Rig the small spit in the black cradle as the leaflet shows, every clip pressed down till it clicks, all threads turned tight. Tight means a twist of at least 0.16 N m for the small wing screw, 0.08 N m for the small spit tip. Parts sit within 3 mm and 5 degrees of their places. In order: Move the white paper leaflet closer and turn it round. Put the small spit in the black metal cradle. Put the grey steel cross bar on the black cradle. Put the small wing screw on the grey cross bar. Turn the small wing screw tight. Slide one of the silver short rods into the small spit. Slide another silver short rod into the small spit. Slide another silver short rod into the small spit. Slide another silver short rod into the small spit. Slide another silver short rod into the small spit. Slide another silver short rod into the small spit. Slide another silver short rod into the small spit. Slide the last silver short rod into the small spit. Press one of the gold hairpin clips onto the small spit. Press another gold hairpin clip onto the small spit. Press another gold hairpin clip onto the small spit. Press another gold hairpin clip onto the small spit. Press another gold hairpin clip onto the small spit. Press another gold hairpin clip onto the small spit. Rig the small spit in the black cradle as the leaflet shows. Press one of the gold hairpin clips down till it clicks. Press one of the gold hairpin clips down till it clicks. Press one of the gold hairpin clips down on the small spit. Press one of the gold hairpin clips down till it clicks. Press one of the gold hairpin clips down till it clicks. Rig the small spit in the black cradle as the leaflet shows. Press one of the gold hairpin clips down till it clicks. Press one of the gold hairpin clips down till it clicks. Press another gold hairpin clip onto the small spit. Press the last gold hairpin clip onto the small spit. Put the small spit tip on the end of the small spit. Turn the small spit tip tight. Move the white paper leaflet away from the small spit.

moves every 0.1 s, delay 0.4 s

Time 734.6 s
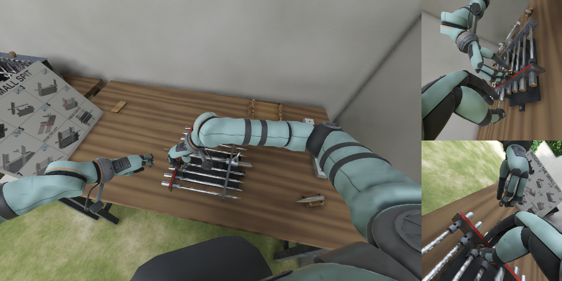C552 R478625320500600500401500510013t512527604i517552605m504552605e574581313 L452619315514589543414532461017t513476604i518446605m503446605e373569239

L511497489494518505500
L510497490494517505500
L510498490494517506500
L510499491495517506500
L511499493495515505500
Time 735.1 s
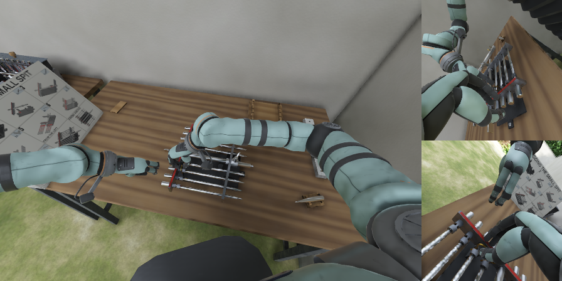C552 R478625320500600500401500510013t512527604i517552605m504552605e574581313 L455619310515595529403519488017t513476604i518446605m503446605e376550253

L512501496496511504500
L514503500498506503500
L515504503499503501500
L515504504500501500500
L515505505e512503513
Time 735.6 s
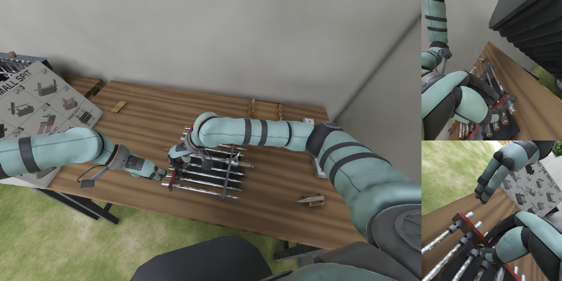C552 R478625320500600500401500510013t512527604i517552605m504552605e574581313 L461619305512598515402510517017t513476604i518446605m503446605e381552260

L513506505
L509506504
L505506504
R500499499 L503505503
L501503502
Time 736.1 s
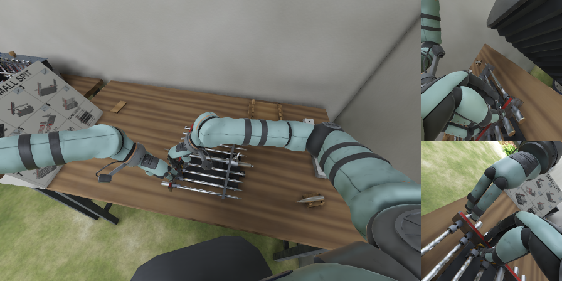C552 R478625320500600500401500510013t512527604i517552605m504552605e574581313 L469623308511598513403508521017t513476604i518446605m503446605e387554268

L500501500
hold
hold
R500499499 L501499499
R500501499 L501501499
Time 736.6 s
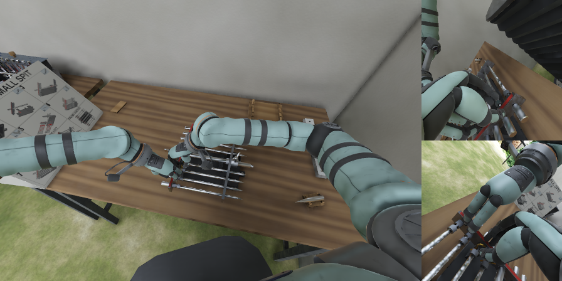C552 R478625320500600500401500510013t512527604i517552605m504552605e574581313 L471626310511598513403509521017t513476604i518446605m503446605e390557270

R500503498 L500503498
R500504498 L500505498
R500503499 L500506498
R500501499 L500505498
L501503498
L501502498
